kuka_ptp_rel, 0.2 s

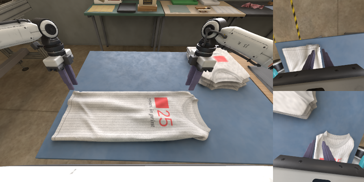R joints 80 41 -79 77 -92 102 -55, 499 -278 65, -20 0 -98, -98 0 20, 32. L joints 97 45 -108 73 104 -90 -64, 503 332 64, -21 0 -98, 98 0 -21, 32. Torso joints 322. Base. Head 0 53. Camera 145 0 483, 61 0 -80, 0 -100 0

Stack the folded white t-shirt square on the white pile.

R: PTP_REL {A1 0.02, A2 0.18, A3 0.23, A4 0.46, A5 0.27, A6 -0.02, A7 2.06}
L: PTP_REL {A1 0.37, A2 0.90, A3 0.12, A4 1.66, A5 0.16, A6 0.07, A7 2.53}
